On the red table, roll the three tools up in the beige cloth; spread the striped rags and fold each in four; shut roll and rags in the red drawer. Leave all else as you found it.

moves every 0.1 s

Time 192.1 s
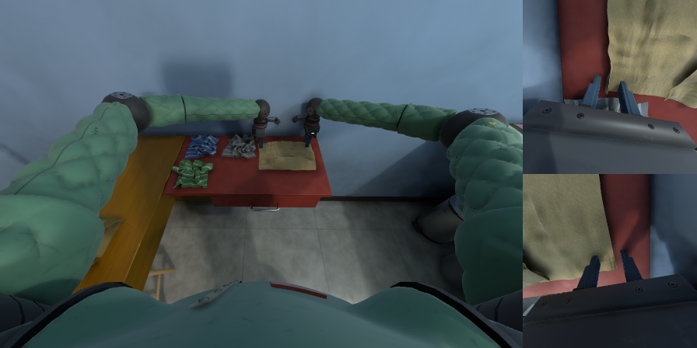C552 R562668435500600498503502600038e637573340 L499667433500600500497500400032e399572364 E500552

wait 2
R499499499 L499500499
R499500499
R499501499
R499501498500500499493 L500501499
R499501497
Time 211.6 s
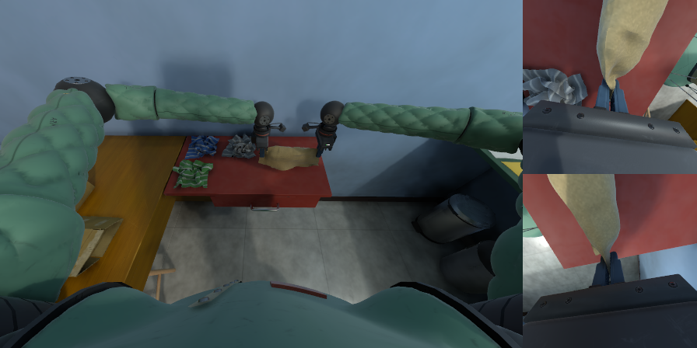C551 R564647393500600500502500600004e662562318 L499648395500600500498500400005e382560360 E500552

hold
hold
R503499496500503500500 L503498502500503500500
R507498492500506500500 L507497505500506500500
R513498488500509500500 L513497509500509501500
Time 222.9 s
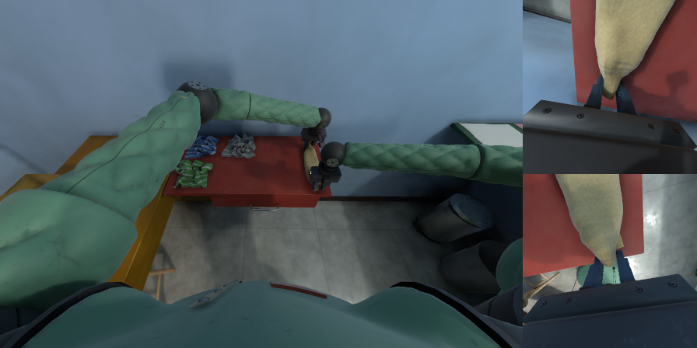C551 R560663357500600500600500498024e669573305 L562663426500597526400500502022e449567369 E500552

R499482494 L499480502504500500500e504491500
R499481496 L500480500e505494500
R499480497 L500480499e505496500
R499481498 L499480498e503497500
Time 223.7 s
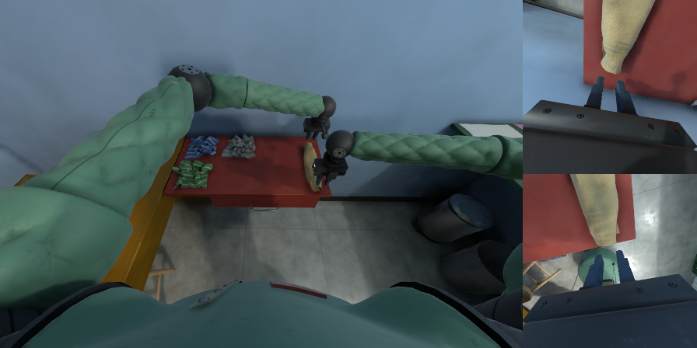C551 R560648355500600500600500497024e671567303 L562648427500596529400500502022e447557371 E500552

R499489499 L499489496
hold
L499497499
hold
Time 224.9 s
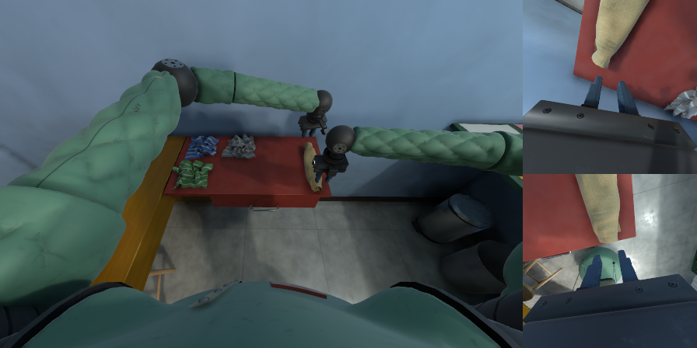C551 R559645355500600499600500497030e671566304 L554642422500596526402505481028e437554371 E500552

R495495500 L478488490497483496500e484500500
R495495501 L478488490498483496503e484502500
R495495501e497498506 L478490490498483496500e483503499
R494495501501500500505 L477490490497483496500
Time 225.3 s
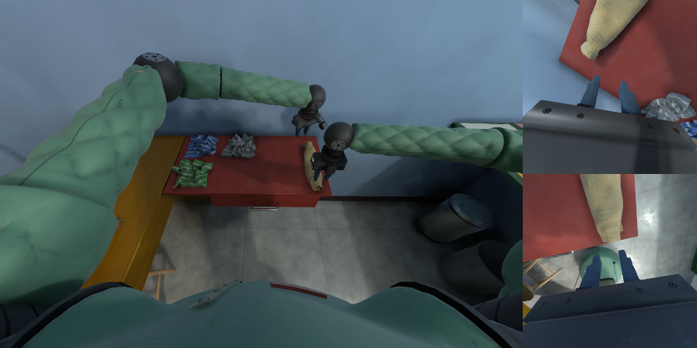C551 R557643355501600499600499498032e670565306 L545637419500597523410510457035e427551371 E500552

R494495501 L477491490497483496500
R494497501500500500500 L476493490497483496504
R494495502 L476492491498483496500
R494495502500500500503 L475492492498483497500
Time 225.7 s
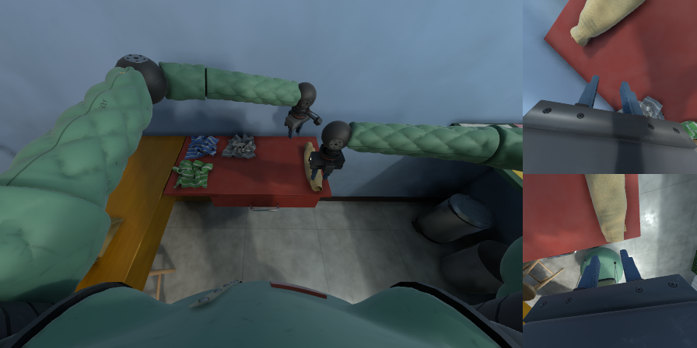C551 R555642356501600500600499497037e669565308 L536635415500598519424513436039e417552370 E500552

R493495502 L475493492498483497500e481501497
R493495501500499500500 L475494493498483497500
R493494501 L475495493498483498500
R493493503500498500500e495496508 L475494493498483498500
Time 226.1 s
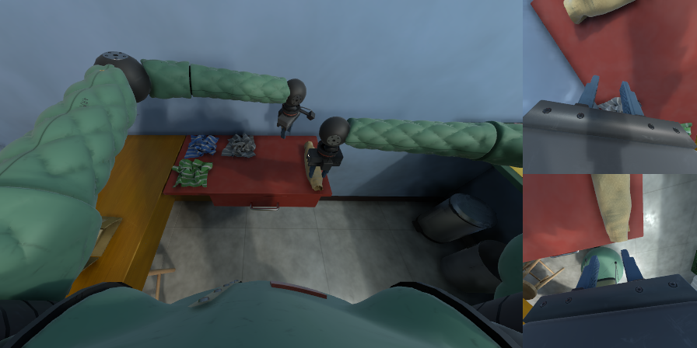C551 R553639357500600500600500498040e667564310 L526631413500599517443514419039e407550368 E500552

R492495503 L474495492499483499500
R492495503500498500500 L473495493499483499500
R492495502 L473496492499482499500
R492494503500499500500 L473494493499482498500
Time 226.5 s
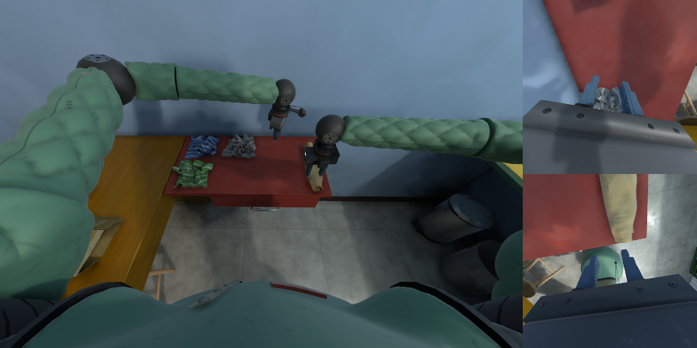C551 R550638359500600500600500501040e665564313 L515631410498599515465513407039e398550366 E500552

R491494503500499500500 L473495493499483498500
R490495504500498500500 L472496493498483499500
R490495504 L472496493498483499500e483501494
R490494504500498500500 L472495493499483499500
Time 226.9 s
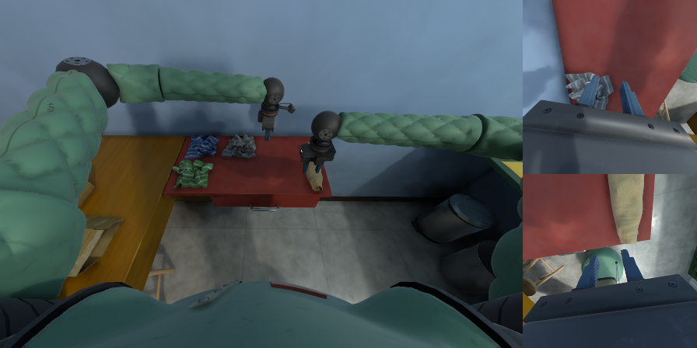C551 R547637361500600499600500503040e663564317 L505630408496599512490512401039e388550363 E500552

R491494504 L471495493499482498500
R490494505501498500500 L471495493499482498500
R489494506 L471496494499483499500
R489493506500498500500 L471496494499483499503
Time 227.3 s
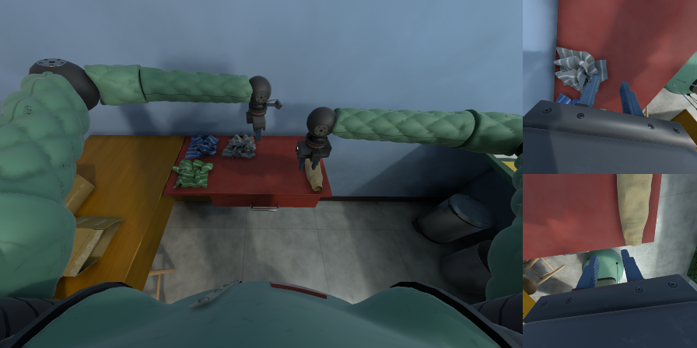C551 R543634364500600500600500505040e660563321 L493628406496599510515510402039e378550359 E500552

R489494506 L472496494499483498500e480501490
R488494506500498500500 L471496494499482498500
R488494505 L471496494499483499500
R489493506500499500500e487498513 L470497494498483499500
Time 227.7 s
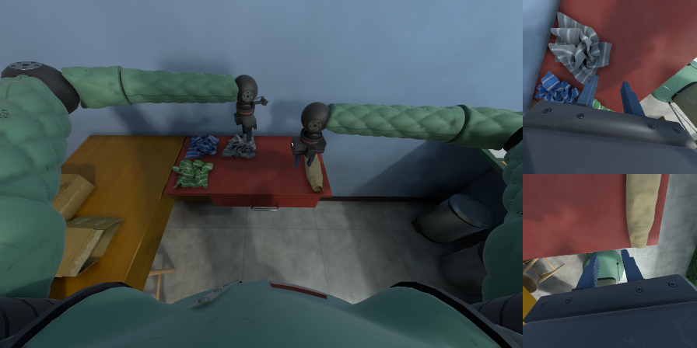C551 R539633367500600500600500508040e657563325 L481627404496600507539508408042e368550353 E500552

R488493507500498500500e486497514 L469497494498482498500
R487494507 L469497495499482498500
R487495506500498500500 L469498494499483499500
R487493507 L469497495499483499500
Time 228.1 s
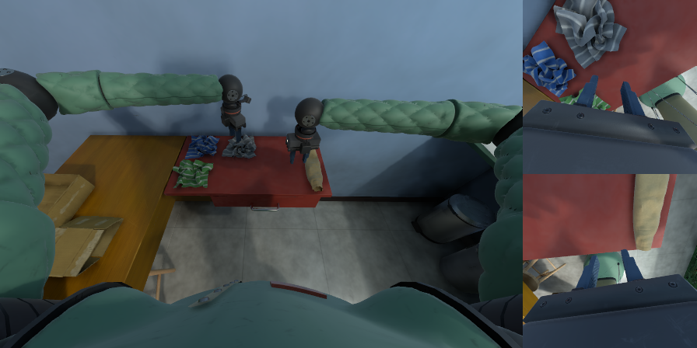C551 R534631370500600499599500510040e653562329 L469627402497600504562505421042e357551346 E500552

R487493507 L469497495499483499500
R487493508501498500500 L468498495499482499500e481502485
R487493508 L469498495499483498500e481501484
R487493508500498500500 L468497496498482498500
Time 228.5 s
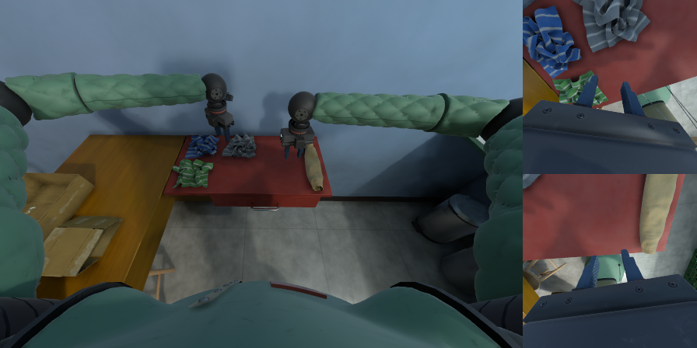C551 R529628374500600500599500513040e648561334 L456626401498600502579503439042e347550339 E500552

R487493508 L469497496498483499500
R487494507500499500500 L469499496499483499500
R489494507500499500500e487497511 L474499496499486499500
R492495504 L482498497500490499500
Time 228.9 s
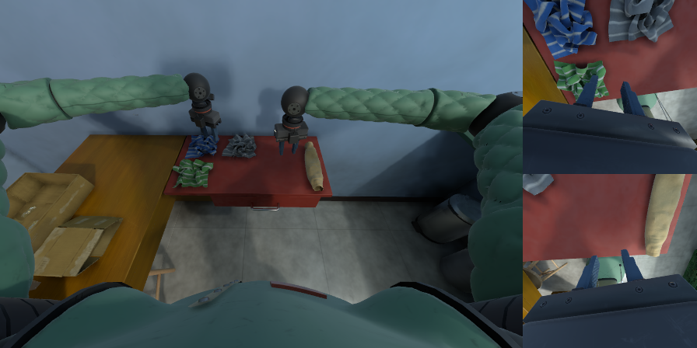C551 R524626377500600499599500514040e644560338 L444626400500600500591500459042e339551331 E500552

R496497502500499500500 L491498498500495500500
L498499499
hold
L501498499500500500500
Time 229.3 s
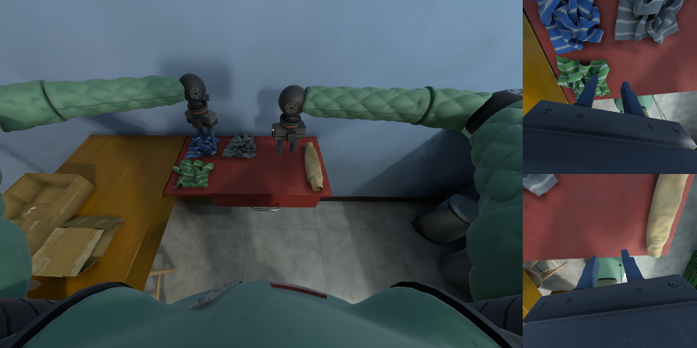C551 R523626378500600499599500515040e642560339 L441626400500600500593500463042e338552329 E500552

L501498499
hold
hold
hold
R502499499 L502499499
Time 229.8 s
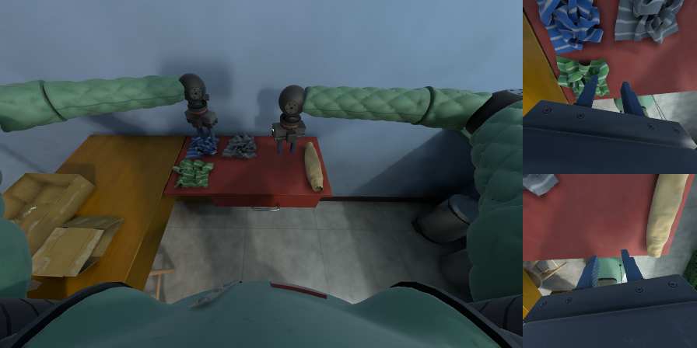C551 R523626378500600499599500515040e642560339 L441626400500600500593500464042e338552329 E500552

R503499499 L503499499
hold
hold
hold
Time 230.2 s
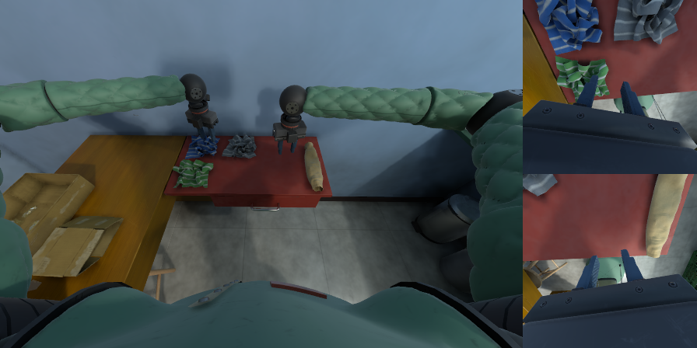C551 R523626378500600499599500515040e643560339 L442626400500600500593500464042e338552329 E500552

R498501501501497500500 L501500499500502500500
R496503504501492500500 L502502501500505500500
R493505507500488500500 L503505503500508500500
R491507509500485500500 L503507504500511500500
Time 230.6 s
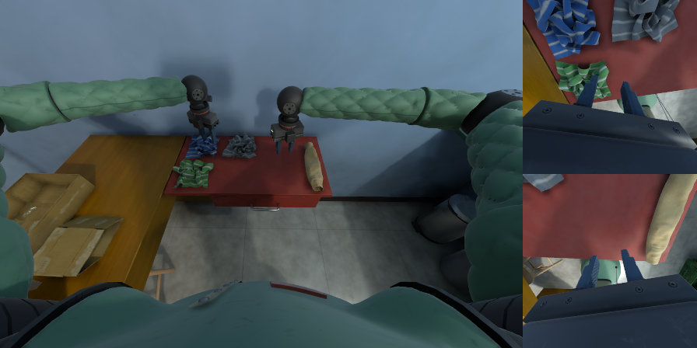C551 R521628380500600500596500527040e641561340 L442628401500600500590499456042e339553330 E500552

R489508510500483500500 L503508504500512500500
R490509510500482500500 L503507504500512500497
R490508509500482500500 L503507503501512500497e508503508
R490508510500482500500 L503507503501512500500
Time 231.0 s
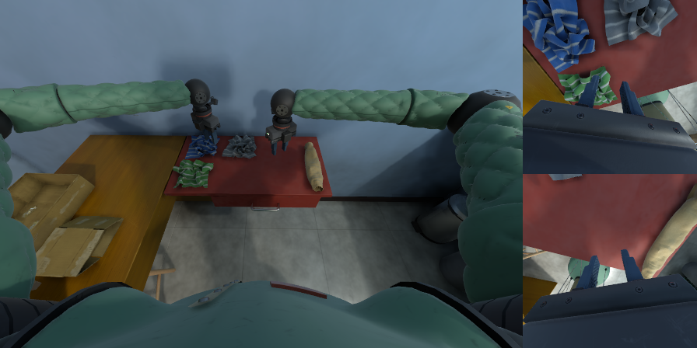C552 R517632385501600499586500551040e636563344 L443632402500600500581500441039e340554331 E500552

R490507510500483500500 L503507504500512500500
R490508510500483500500 L503508504500512500500
R490507510501483500500e486503509 L504508504500512500500
R490508511501482501500e485503509 L504508504500512501500
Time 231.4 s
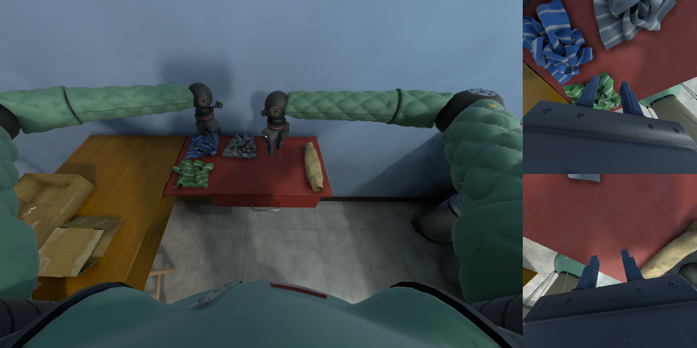C551 R512636390501600500571499571040e631563347 L444636405500600499569499428039e342555333 E500552

R490507510500482500500 L504507504500512500500
R490508510500483500497 L503506504501512500500
R490508510500483500497 L503507504501512500500
R490508510500483500500 L504507504500512500500
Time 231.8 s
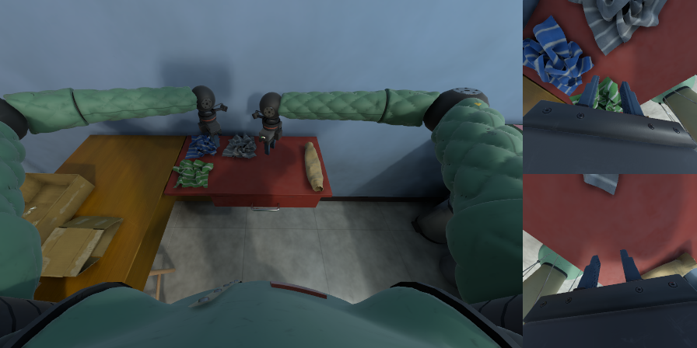C552 R508640394501600499550500586037e625564351 L446639407500600500555500417039e344557335 E500552

R490507510500483500500 L504507504500512500500e510504509
R490507510500483501500 L503507504500512500500e510503509
R490508510500482501500 L503508504500512500500
R491508510501482500500 L503508503500512500500
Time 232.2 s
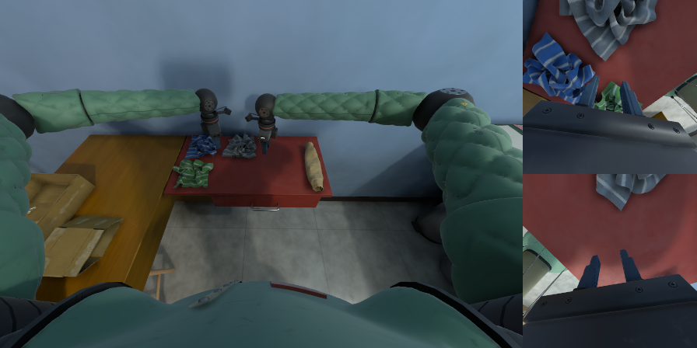C552 R504643399501600499527501596037e620566353 L447643409500600499540499408039e346557337 E500552

R490508510501482500500e483502508 L504507504501512500500
R490508510500483500500 L503507504501512500500
R490508510500483500500 L503508504500512501500
R490507510500483500500 L503507504500511501500
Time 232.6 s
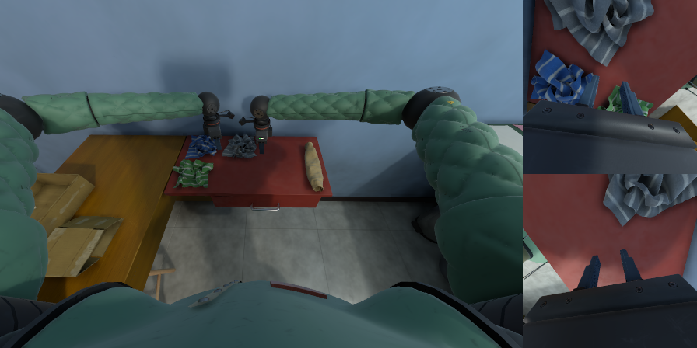C552 R499647404501600500502500600037e614566356 L448647411500600500523500403039e348559338 E500552

R490508510500482500500 L504507504500512500500
R490508510500483501500 L504507504500512500497
R489508510500483501500 L504507504500512500500
R491507510501483500500 L503507504501512500500
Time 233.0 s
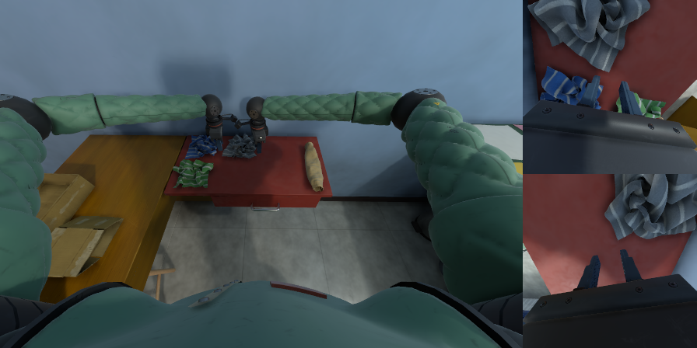C552 R495651408500600499477501597037e609568358 L449651413500600499506499400036e351561340 E500552

R493505508501486500500 L502506503501509500500e509504507
R494503505500490500500 L502504502500507500500
R498501502500495500500
hold
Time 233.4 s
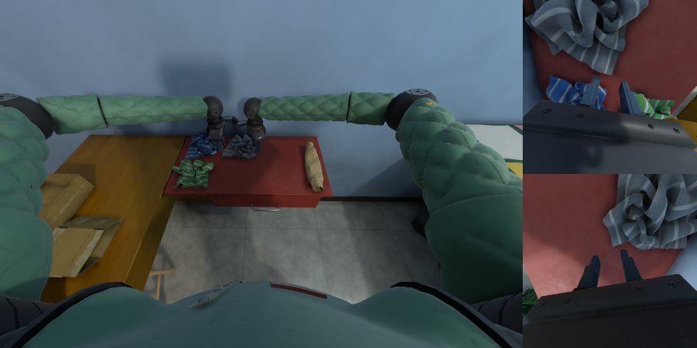C552 R493653411501600500465501594037e605569359 L449653414500600500498500400036e352561341 E500552

hold
hold
R498501501501499500497 L502502499501501500500
R496505503501498501500 L503506500501502500500
R494509504501497501500e488507503 L504511501501502500500
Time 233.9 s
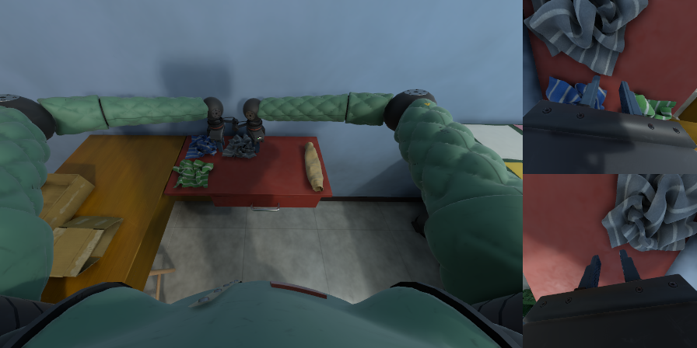C552 R492654411500600500463500593034e604570360 L450654414500600500496500400036e352562341 E500552

R494512505501496501500 L505513503501503500500
R494515504501496501500 L504515502501503500500
R496516502501496501500 L502516501501503500500
R498517501 L501517499501502500500
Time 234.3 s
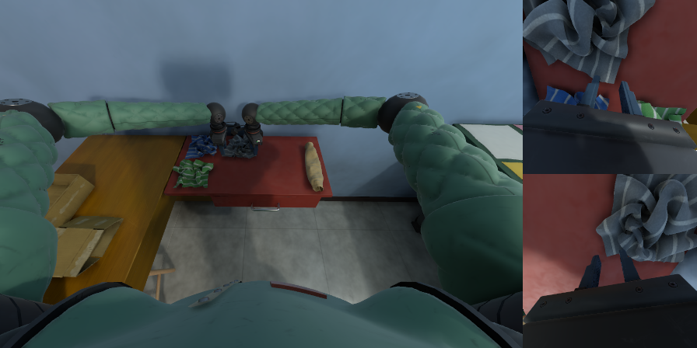C552 R489661413499600501458498591034e601573360 L451661415500600501493501400036e354566342 E500552

R500516500501499500497 L502517499
R501513499 L502513499
R501509499 L501509499e508506505
R501505499
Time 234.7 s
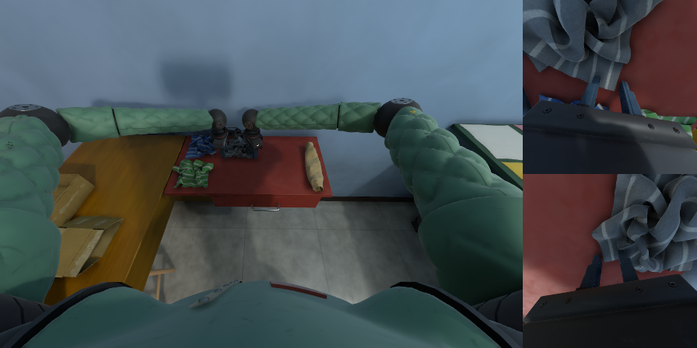C552 R489667413499600502457498590031e600576360 L451667415500600502492502400036e355569342 E500552

hold
hold
hold
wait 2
L501500499
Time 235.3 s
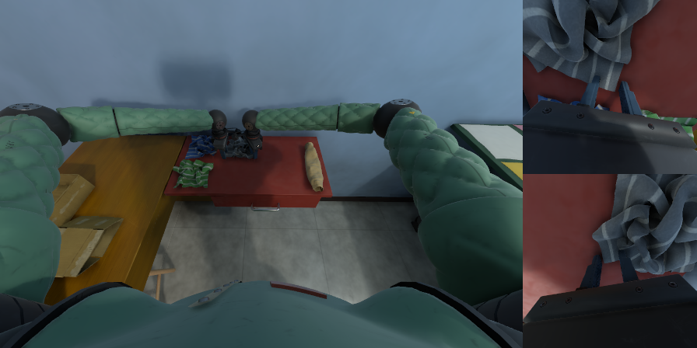C552 R489668414499600502457498590031e600577360 L451668415500600502492502400036e356568343 E500552

R501501499 L501501499
L501502499
R501501499
R500501500500500500494 L501502500500500500493
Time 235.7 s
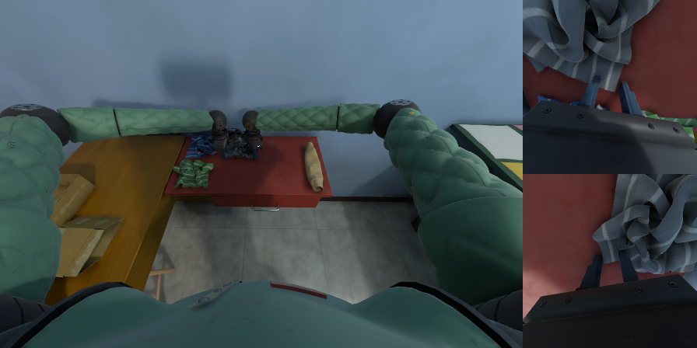C551 R489668414499600503457497590031e600577360 L451668416500600502492502400035e356569343 E500552

R500501501 L501502501
R499501502499500500490 L501502502499500500489
R499501502 L500501503
R500501502497500499495 L500501503497500501484
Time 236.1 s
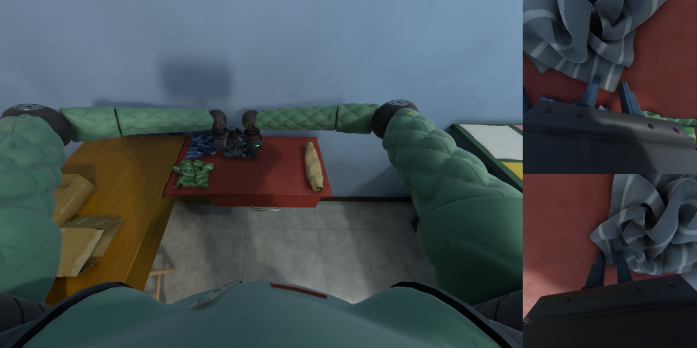C551 R488668415499600502457498590015e599577361 L451668417500600502492502400035e356569344 E500552

R500501502496500498500 L500501502495500501500
R500501501494500497500 L501501502493500501481
R500500500492500496500 L501501501491500501500
R500500500491500495500 L501501500490500501500
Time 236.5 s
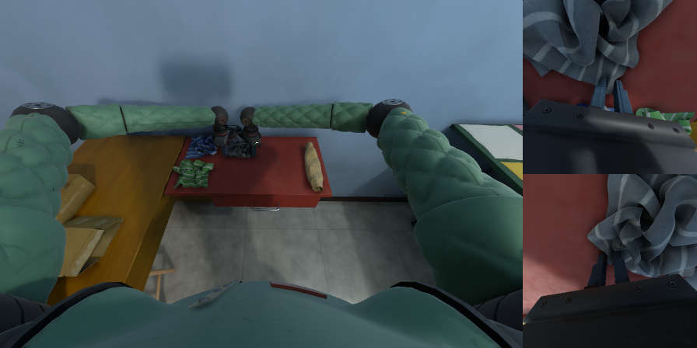C551 R488667416503600492457508590015e594578362 L451667418499600491492491401015e360569346 E500552

R501501500491500495500 L500501500490500501500
R500501500493500496500 L500501500492500500500
R500502502 L501502502
R499503502499500499493 L501502503499500501493
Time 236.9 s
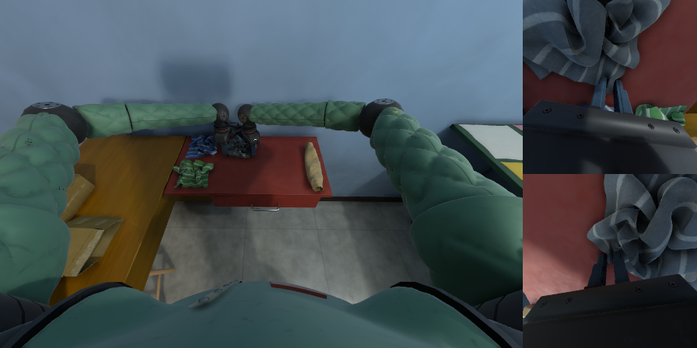C551 R488667417507599484458517589014e589578363 L452667419499599483492483402014e363570348 E500552

R500502501500500500493 L501502502500500501493
L500502500500500500493
R501501499500500500495 L500501499499500500493
hold
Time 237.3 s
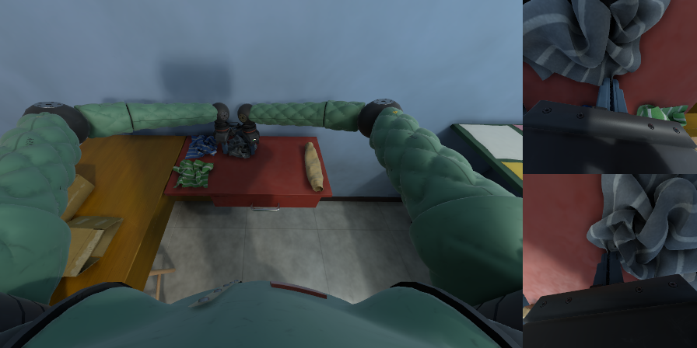C552 R487667417507599484458517589002e589578363 L452667420499598483492483402003e364570348 E500552

L500500498500500500495
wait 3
L500501498
hold
hold
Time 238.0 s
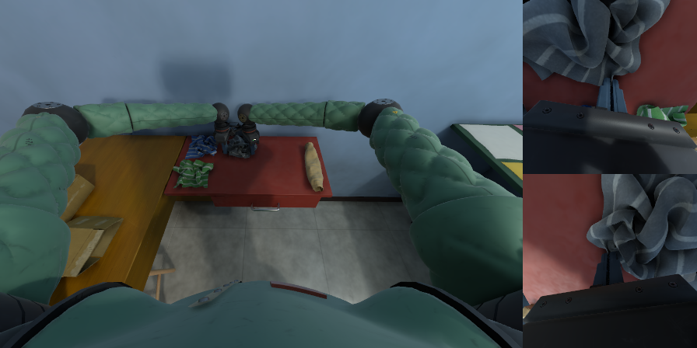C552 R487667417507599485458517589002e589578363 L452667419499599483491483402002e363570348 E500552

R502494498502503500500 L501494498501499501500
R502486497504506501500 L501486497504498501500
R504475496507510502500 L501475496507497500500
R505468495508513503500 L501467495509497500500
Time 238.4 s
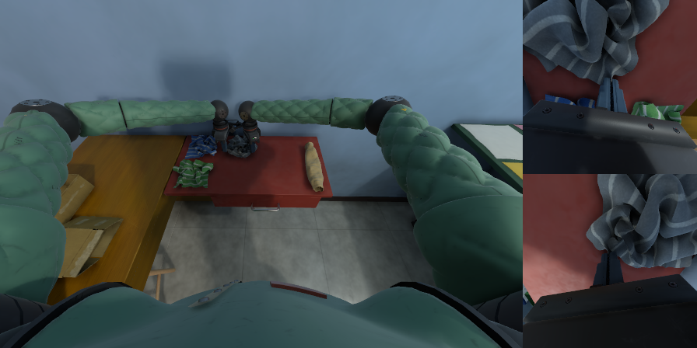C552 R488661415504600491467510594002e593575361 L452661418499599490495490401002e361568346 E500552

R506464496509514503500 L502464495509497500500e490484495
R508465497509514503500e516485498 L503465496509497500500
R510467498507511502500 L504467497507498500500
R512467498506508501500 L506466498506499500500
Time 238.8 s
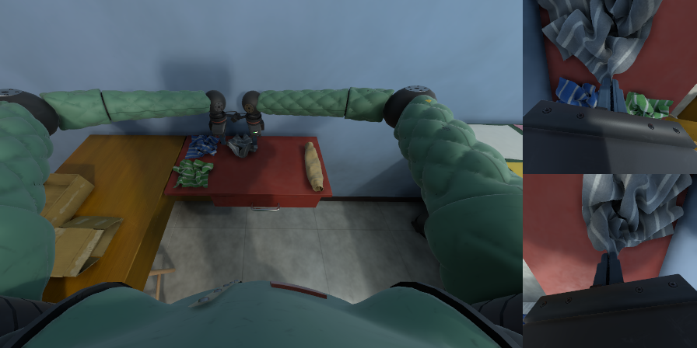C552 R491646415500600502484498599002e603568360 L453647417499600501498501400002e355560343 E500552

R513468498504506500500 L508467498504500500500
R514467498504505500500 L510467497504500500500
R516467498504505501500e514485496 L511468496504500500500
R518467497505505501500 L513468496505500500500
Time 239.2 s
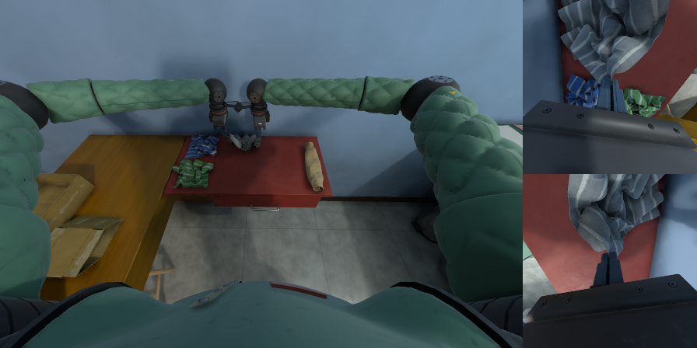C552 R497633414500600509492491599002e611560358 L457634416500600508498508400002e353555342 E500552

R519469498505506500500 L514469497505500500500e507488506
R519470498504506500500 L515470498505500500500
R520471499504505500500 L516470499505500500500
R522471499505505501500e517486492 L517471499505500500500
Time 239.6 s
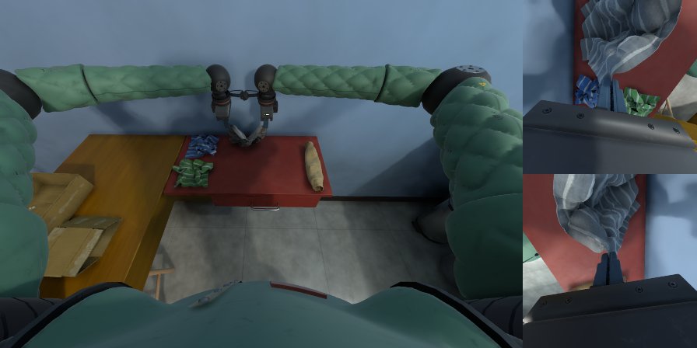C552 R505621414501599515499485599002e619553355 L462621416500599515498515401002e354548343 E500552

R523473499504504500500 L518473499504500500500
R524472500503502500500 L520473500503500500500
R526475500502501500500 L521474501503500500500
R527475501503500500500 L523475502
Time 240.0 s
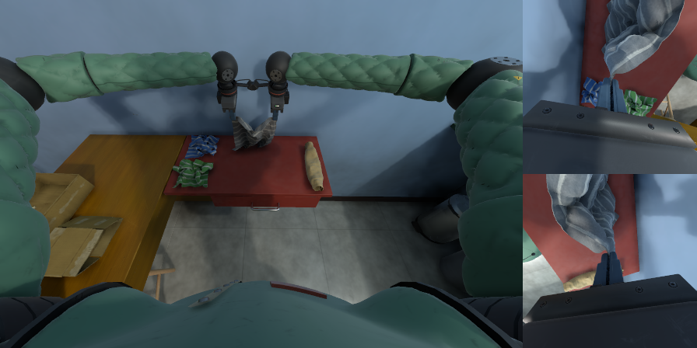C552 R515610414501598520503480598002e628547350 L470611416500598519498519402002e358544346 E500552

R527477501 L524477501502500500500e521491514
R528478502502500500500 L525478501503500500500e522490514
R529478502502500500500 L526479502503500500500
R529479502503500500500 L527481503502500500500
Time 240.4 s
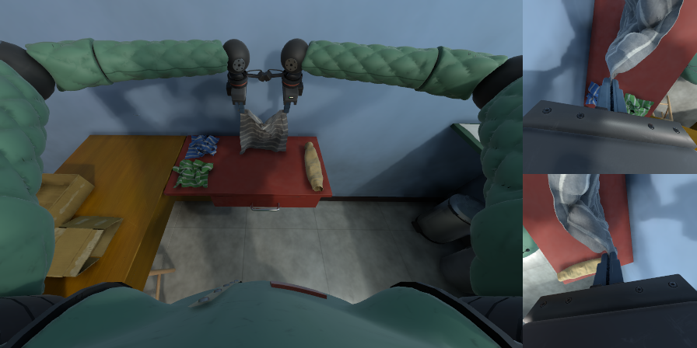C552 R527602415501597523502477597002e636544344 L481603417500598522498522403002e365539351 E500552

R530480503 L528480504502500500500
R529483503502500500500 L526482504503500500500
R524486503502500500500e511496491 L522486503
R518490502 L516490502
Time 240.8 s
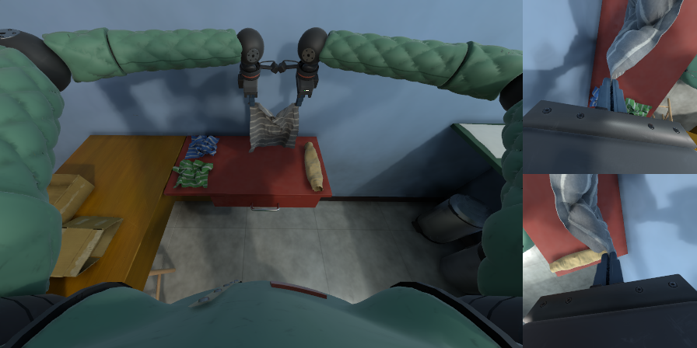C552 R537596417501597525502475597002e644542337 L490597419500597525498525403002e373536355 E500552

R508494500 L508494500501500499500
hold
R498498499501500499500
hold
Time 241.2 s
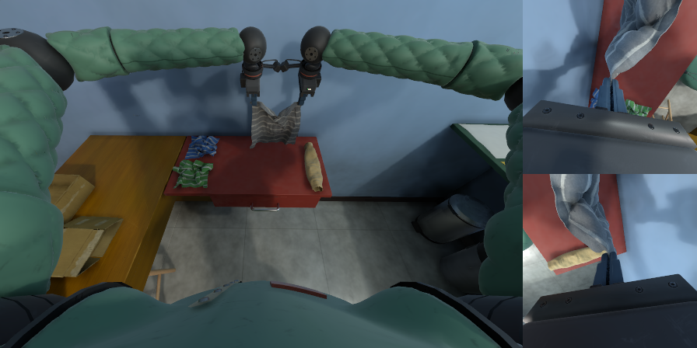C552 R539596417501597526502474597002e646541336 L492596419500597525498525403002e375536356 E500552

hold
hold
hold
hold
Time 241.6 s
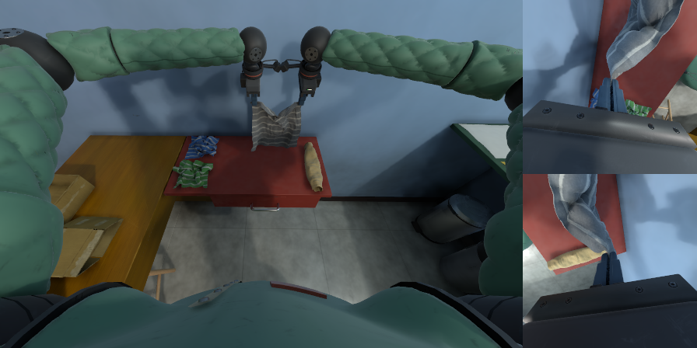C552 R539596417501597526502474596002e646541336 L492596419500597525498525403002e375536356 E500552

R497498499 L497498499
hold
hold
L499499498
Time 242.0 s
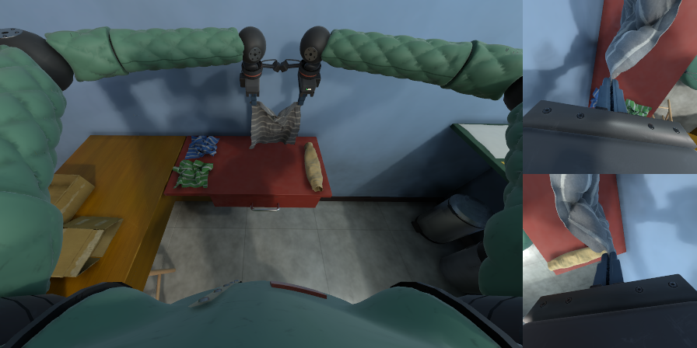C552 R539596417501597526502474597002e646541336 L492596419500597525498525403002e375536356 E500552

hold
hold
hold
hold
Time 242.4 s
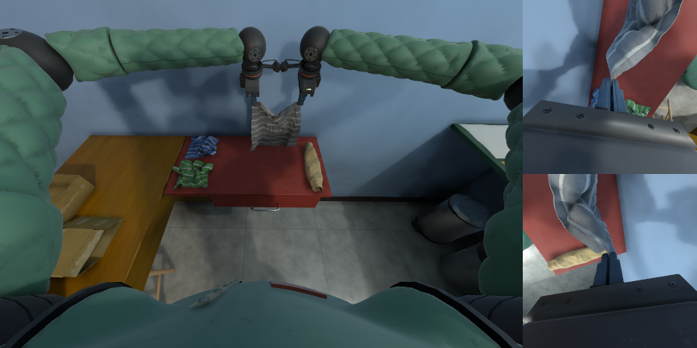C552 R539596417501597526502474596002e645541336 L492596419500597525498525403002e375536356 E500552

hold
hold
hold
hold
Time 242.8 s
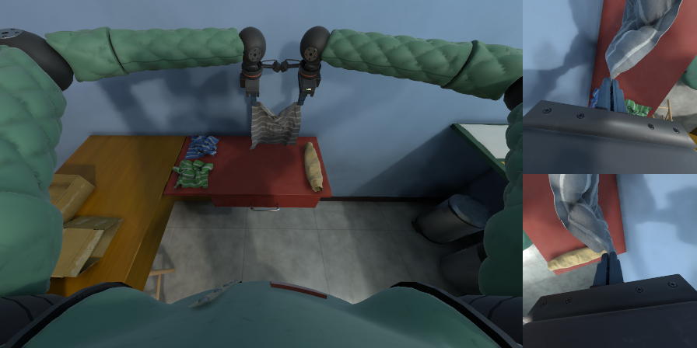C552 R539596417501597526502474597002e645541336 L492596419500597525498525403002e375536356 E500552

hold
hold
hold
hold
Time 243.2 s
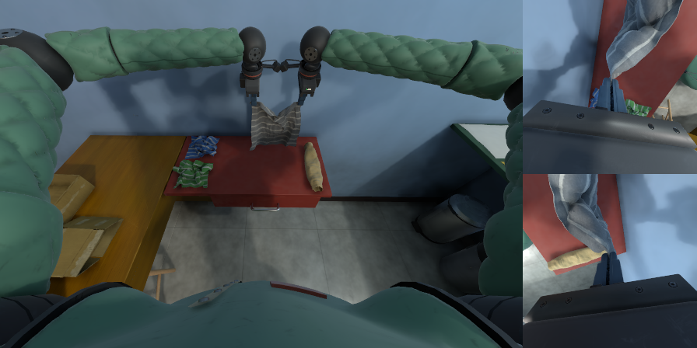C552 R539596417501597526502474597002e645541336 L492596419500597525498525403002e375536356 E500552

hold
L497498499
R500498499 L495498499
L493498499
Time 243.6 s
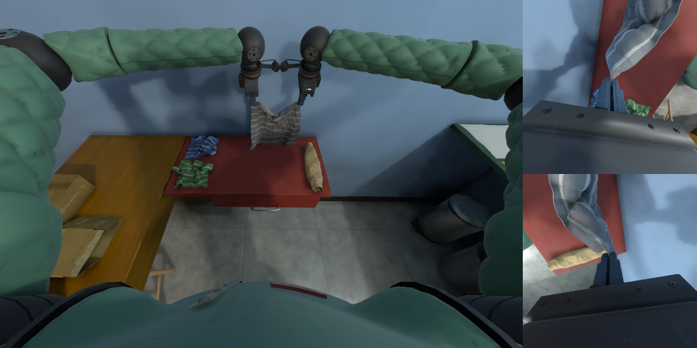C552 R539596417501597526502474597002e646541336 L490596419500597525498525403002e374536355 E500552

R501498499 L493499499
L493499499
R501499499 L493499499
R501499498 L494498499
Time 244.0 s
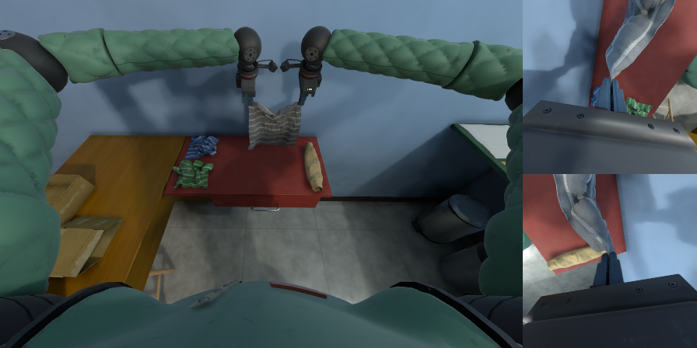C552 R540596417501597526502474597002e646541335 L488596419500597525498525403002e372537354 E500552

L494498498
R500498499 L494498498e500501500
R501498499 L493498499
R501498499500500501500 L493498499
